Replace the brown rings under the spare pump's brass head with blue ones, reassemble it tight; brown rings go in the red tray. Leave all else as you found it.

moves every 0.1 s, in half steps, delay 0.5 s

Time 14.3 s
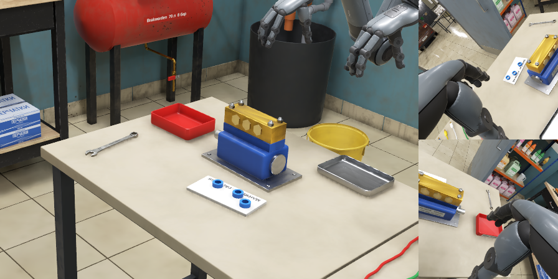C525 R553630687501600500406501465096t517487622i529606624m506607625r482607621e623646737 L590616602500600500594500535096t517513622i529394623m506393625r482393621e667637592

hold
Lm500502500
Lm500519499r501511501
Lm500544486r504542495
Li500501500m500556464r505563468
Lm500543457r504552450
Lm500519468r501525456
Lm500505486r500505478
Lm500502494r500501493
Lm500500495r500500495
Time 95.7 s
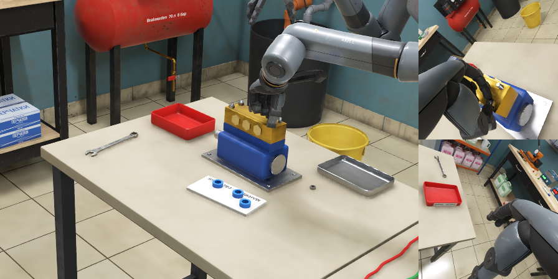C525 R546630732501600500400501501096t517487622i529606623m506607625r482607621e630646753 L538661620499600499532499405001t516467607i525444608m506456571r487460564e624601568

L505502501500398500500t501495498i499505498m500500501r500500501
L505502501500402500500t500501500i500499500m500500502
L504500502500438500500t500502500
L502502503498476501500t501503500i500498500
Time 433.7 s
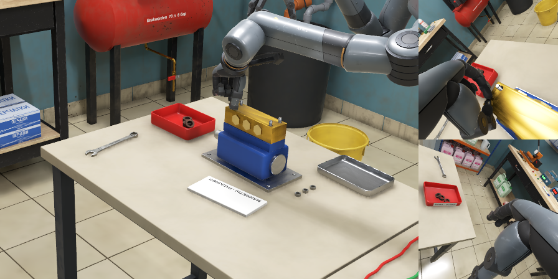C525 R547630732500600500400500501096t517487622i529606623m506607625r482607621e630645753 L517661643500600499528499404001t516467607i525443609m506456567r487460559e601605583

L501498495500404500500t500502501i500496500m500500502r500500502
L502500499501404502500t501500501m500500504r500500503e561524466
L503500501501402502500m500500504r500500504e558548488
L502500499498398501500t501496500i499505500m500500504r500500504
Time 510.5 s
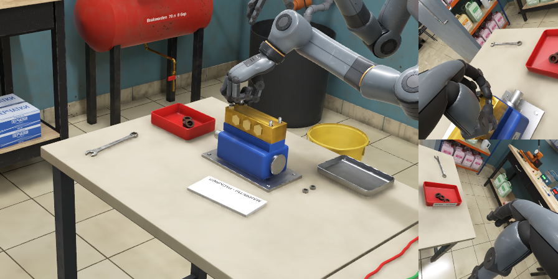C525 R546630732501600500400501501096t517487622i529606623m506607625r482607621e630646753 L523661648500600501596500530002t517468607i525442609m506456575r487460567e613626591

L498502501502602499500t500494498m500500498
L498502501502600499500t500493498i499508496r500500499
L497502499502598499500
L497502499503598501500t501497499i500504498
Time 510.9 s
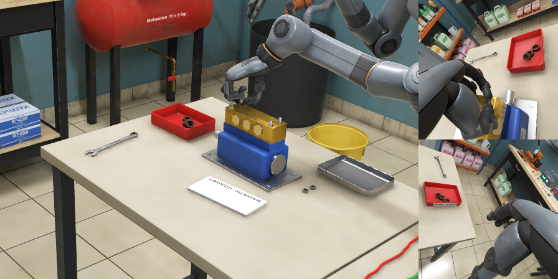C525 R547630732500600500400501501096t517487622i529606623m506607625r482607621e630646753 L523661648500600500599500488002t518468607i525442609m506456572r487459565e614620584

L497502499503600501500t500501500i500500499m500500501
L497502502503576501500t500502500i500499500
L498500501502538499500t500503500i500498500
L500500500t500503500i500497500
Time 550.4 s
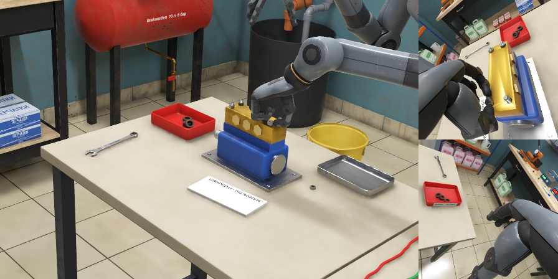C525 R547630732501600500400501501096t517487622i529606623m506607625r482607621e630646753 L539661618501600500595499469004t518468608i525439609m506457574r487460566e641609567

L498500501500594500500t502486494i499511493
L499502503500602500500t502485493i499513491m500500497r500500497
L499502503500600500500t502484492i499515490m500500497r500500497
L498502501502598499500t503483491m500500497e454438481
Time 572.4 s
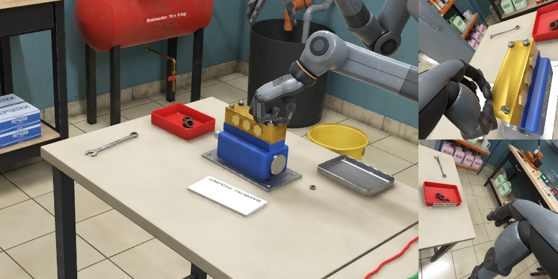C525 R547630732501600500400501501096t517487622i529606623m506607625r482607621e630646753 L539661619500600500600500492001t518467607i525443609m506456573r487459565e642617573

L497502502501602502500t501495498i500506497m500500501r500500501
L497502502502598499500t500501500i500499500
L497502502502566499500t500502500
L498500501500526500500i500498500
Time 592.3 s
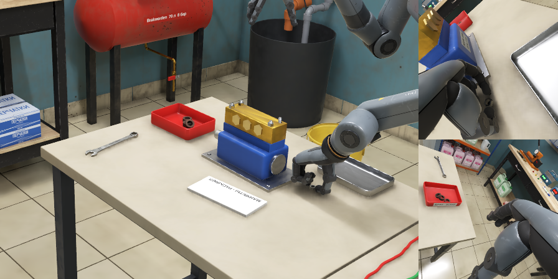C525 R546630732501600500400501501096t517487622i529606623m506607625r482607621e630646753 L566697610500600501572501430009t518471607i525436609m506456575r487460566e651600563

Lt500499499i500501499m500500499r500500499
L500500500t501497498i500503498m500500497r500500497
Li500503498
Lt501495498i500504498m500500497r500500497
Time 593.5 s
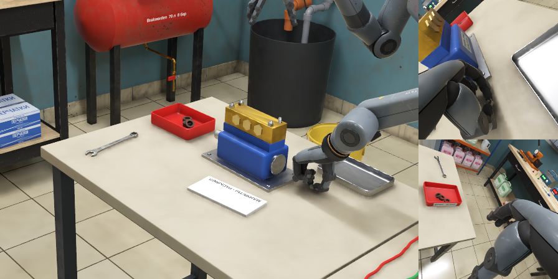C525 R546630732501600500400501501096t517487622i529606623m506607625r482607621e630646753 L566696610500600501572500431001t517467607i525443609m506456569r487460561e651599563

hold
hold
L497472502500496500500
L493440504500492500500
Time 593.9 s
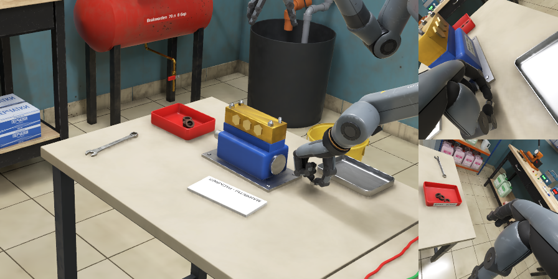C525 R546630732501600500400501501096t517487622i529606623m506607625r482607621e630646753 L566692610500600501572500431001t517467608i525444609m506456566r487459558e651596562

L486412508500480500500m500500499r500499500
L477396516500466500500e532484499
L467392522499452498500e536526509
L460402522499442498500e524560516
L455420522498436501500e500580523
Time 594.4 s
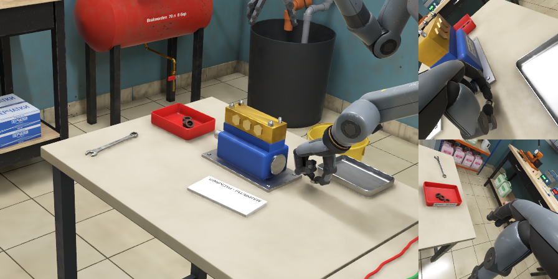C525 R546630732501600500400501501096t517487622i529606623m506607625r482607621e630646753 L566690610500600501573500431001t517467608i525444609m506455564r487458557e651594562

L453440526498434501500e472586526
L451458527500434500500e446582530
L455472527500438500500
L462488523500446500500
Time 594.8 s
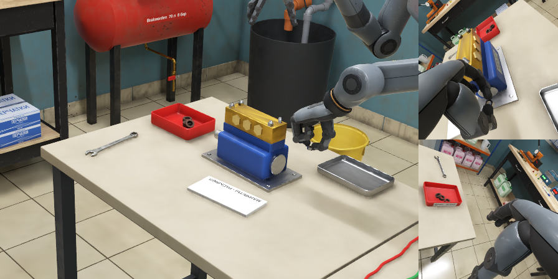C525 R547630732501600500400501501096t517487622i529606623m506607625r482607621e630646753 L561669614501600501587500450001t517467608i525444609m506455563r486457557e657591562

L471500518498458501500
L483510510498474501500
L492514507500486500500
L499510503
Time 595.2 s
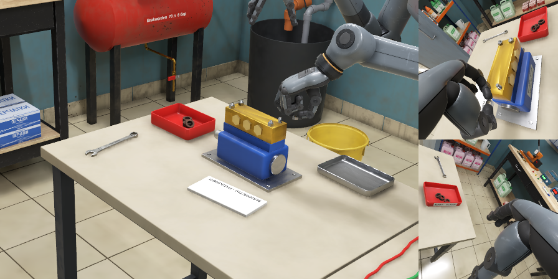C525 R546630732500600500400500501096t517487622i529606623m506607625r482607621e630646753 L551655619500600501600500497001t517467608i525444609m506455563r486457557e652609567

hold
hold
hold
L501502502507500500500
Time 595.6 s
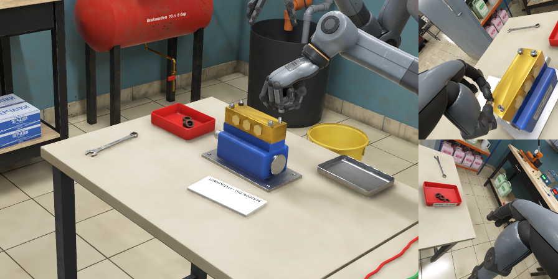C525 R546630732501600500400501501096t517487622i529606623m506607625r482607621e630646753 L545654623499600500596501529001t517467608i525444609m506455563r486457557e640619574

L502506503512500500500
L502506503514500501500
L502508503514500501500
L502506503509500499500
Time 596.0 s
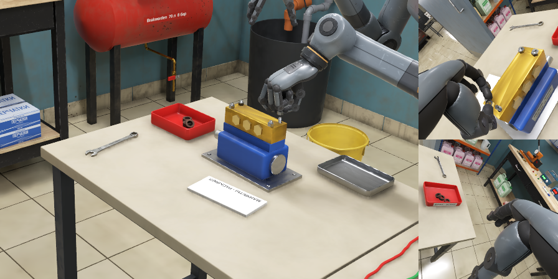C525 R546630732501600500400501501096t517487622i529606623m506607625r482607621e630646753 L545655623500600500595500531001t517467608i525444609m506455563r486457557e640620575

L501506502
hold
hold
hold
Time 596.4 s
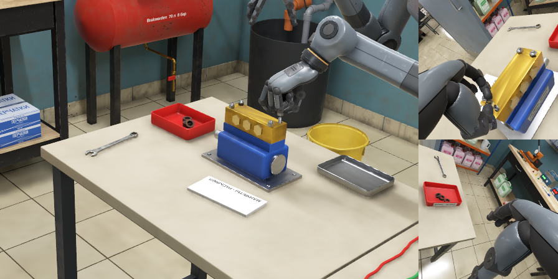C525 R546630732501600500400501501096t517487622i529606623m506607625r482607621e630646753 L545656624500600508595498531001t517467608i525444609m506455563r486457557e642621575

hold
L500502500
L500504500
L500506500
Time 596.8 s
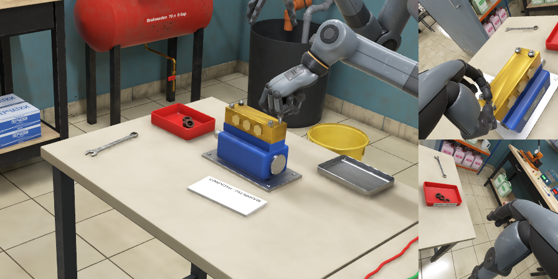C525 R546630732501600500400501501096t517487622i529606623m506607625r482607621e630646753 L545657624500599511595497531001t517467608i525444609m506455563r486457557e644621575

Lt502495498
L501504502
L501504502
L500504500
L500504500
L500504500
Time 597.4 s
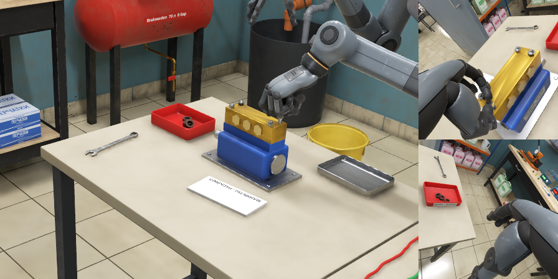C525 R546630732501600500400501501096t517487622i529606623m506607625r482607621e630646753 L545658624500599511595497531001t517467608i525444609m506455563r486457557e644621575

L500504500
L500500500
hold
hold
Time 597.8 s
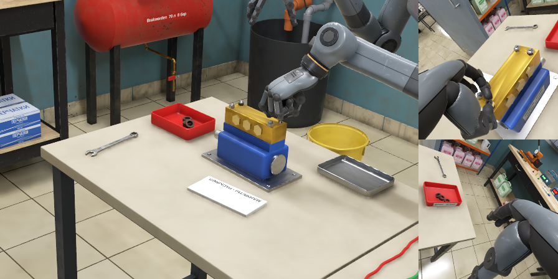C525 R546630732501600500400501501096t517487622i529606623m506607625r482607621e630646753 L545659624500599511595497531001t517467608i525444609m506455563r486457557e644622576

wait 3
L498500501500536500500
L497500502500570500500
L497500502500582500500
L497502502503584501500
L497502502503586501500
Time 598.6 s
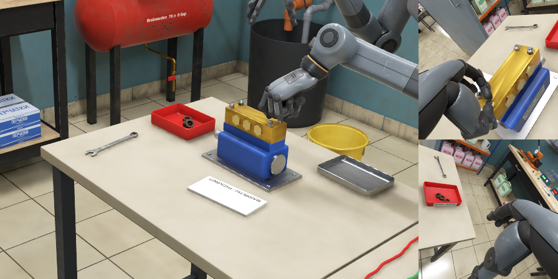C525 R546630732501600500400501501096t517487622i529606623m506607625r482607621e630646753 L545660624500599511595497531001t517467608i525444609m506455563r486457557e644622576

L497502502500586500500
L498502501500584500500
L498502501500584500500e448492506
L499502503502586499500
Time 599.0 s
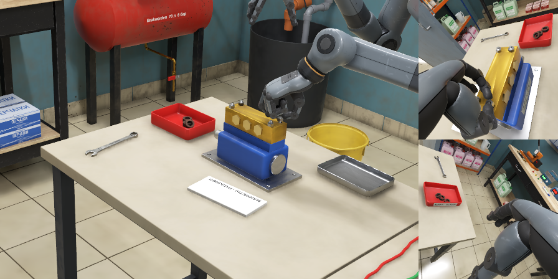C525 R547630732500600500400500501096t517487622i529606623m506607625r482607621e630646753 L545660625505599510599496490001t517467608i525444609m506455563r486457557e644612569

L499502503502586499500
L499502503502586499500
L501500502500580500500t500497498i500504498
L501500502500550500500t500499500i500501500
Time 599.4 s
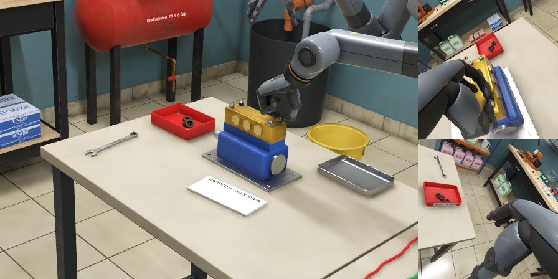C525 R547630732500600500400500501096t517487622i529606623m506607625r482607621e630646753 L544660625510599506574496433001t518467607i525444609m506455563r486457557e635599564

Lt500501500i500499500
Lt500502500
Lt500503500i500497500
Lt500503500i500497500
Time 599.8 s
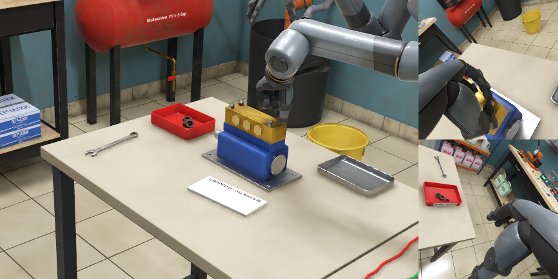C525 R547630732500600500400500501096t517487622i529606623m506607625r482607621e630646753 L544660625511599499520497402001t518467607i525444609m506455563r486457557e622603569

Lt500504500i501493500m500501505r500501504
Lt500502500m500502507r500501505
L500500500t499501500m500501509r500501505
Lr500501505
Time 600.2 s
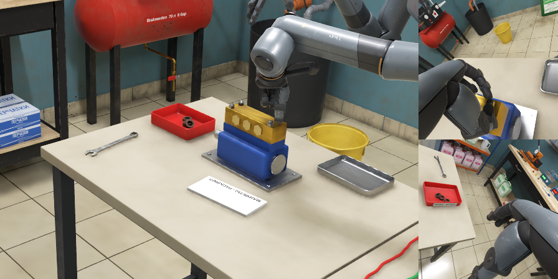C525 R546630732501600500400501501096t517487622i529606623m506607625r482607621e630646753 L545660625511599497498497400002t518468607i525443609m506455563r486457557e618604571

L500500500501502502500m500499504r500501505
L500502500504500511500m500499503
L502502499506500522500
L503502498503500517500m500500501r500500501
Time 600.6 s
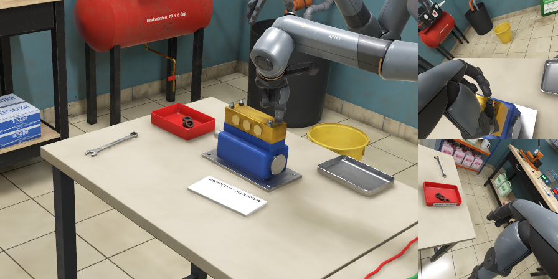C525 R546630732501600500400501501096t517487622i529606623m506607625r482607621e630646753 L545660625511599497498497400009t518472607i525437609m506456567r487458560e618604571

L502500499501500506500
hold
hold
hold
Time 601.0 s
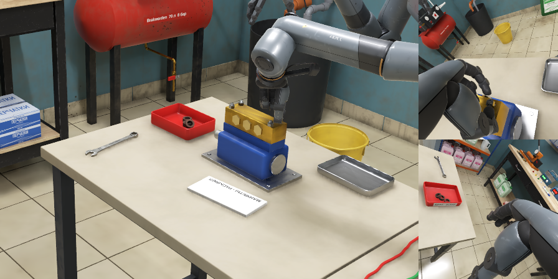C525 R546630732501600500400501501096t517487622i529606623m506607625r482607621e630646753 L544660626509600497498498400009t517472607i526435609m506456573r487460565e619604571

hold
L502500499500458500500i500501500
L499502498500416500500
L501500497500400500500
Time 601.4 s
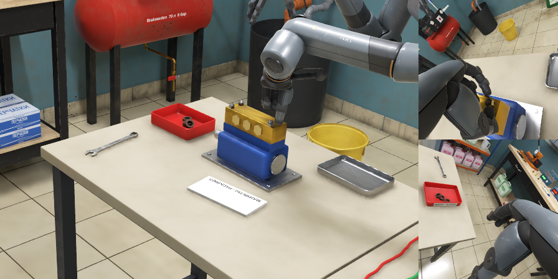C525 R547630732500600500400500501096t517487622i529606623m506607625r482607621e630646753 L544660625500600500498500400010t517472607i526435609m506456575r487460566e622604569

L502498496500402500500
L502498499501404502500e557506494
L501500502499404503500t500499500i500502500
L501498502499400503500t500496500i499505500e546580530
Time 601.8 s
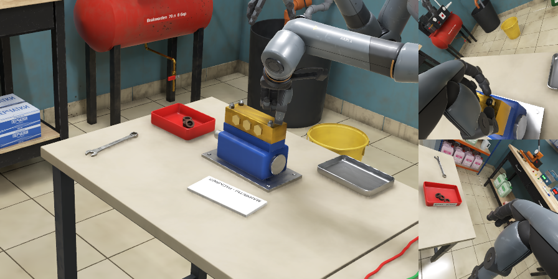C525 R546630732501600500400501501096t517487622i529606623m506607625r482607621e630646753 L544660625500600500510499400009t517472607i526435609m506456575r487460566e625603568

L502498499499398503500
L503498498498396501500t500496500i499505500
L502498499498400501500i499505500
L500498500498430501500t500498500i500501500
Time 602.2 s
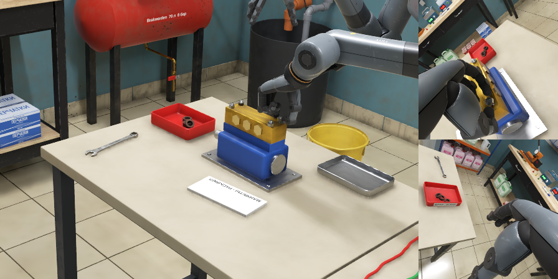C525 R547630732501600500400501501096t517487622i529606623m506607625r482607621e630646753 L544660624501600500573499432009t517472607i525436609m506456575r487460566e638600564

Lt501500499i500502498
L500502500500528500500t501498498i500503497m500500499r500500499
L497504499500574500500t501496498i499505498m500500498r500500498
L497502499500596500500m500500497
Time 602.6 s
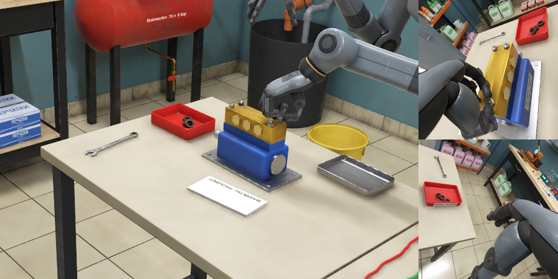C525 R547630732501600500400501501096t517487622i529606623m506607625r482607621e630646753 L545660624501600500600499500003t517468608i525441609m506456575r487460566e644619573

L497502499500602500500m500500497r500500498
L498502501502600499500t501495498i500506497r500500498
L498502501502598499500t501494498m500500498
L497504499502596499500i499507497r500500498
